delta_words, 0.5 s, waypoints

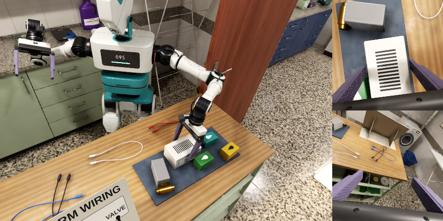R -558 601 836, 20 52 -83, -83 -36 -43, 128. L 148 842 645, -21 97 -13, -55 0 84, 114. Base. Camera 919, 5 68 73, 100 -8 0

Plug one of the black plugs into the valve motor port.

R right 0 L right 0 tipaway 0 close 20 B500500500
